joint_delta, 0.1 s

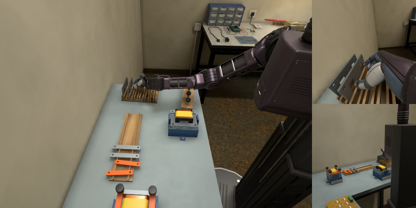R joints 39 10 -36 61 -28 -58 138, 695 -161 68, 79 20 -57, 25 -97 0, 30, tips 12 10 104, 12 69 106, 5 36 62, -8 34 55, -18 33 50. Torso joints 748. Base. Camera 292 587 662, 25 -71 -66, -94 -34 1

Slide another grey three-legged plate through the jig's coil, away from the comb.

R533471497398474552538501t500500500i500500500m500500499r500500499l500500500 B500500500
